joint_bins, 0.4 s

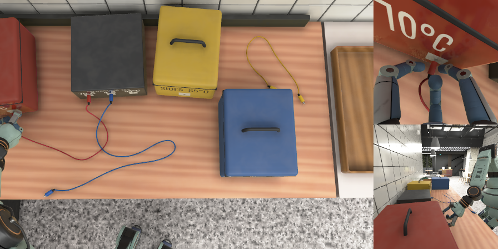R joints -64 55 84 82 -30 33, 380 609 44, 63 34 -70, 45 -89 -3, 28, tips 0 -32 139, 12 7 147, 18 -11 96. Torso joints 280. Base. Camera 414 -34 1192, 17 6 -98, 41 -91 2

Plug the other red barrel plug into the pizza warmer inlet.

128 128 128 128 128 128 39 128 128 128 121 124 125 128 128 128 128 128 128 128
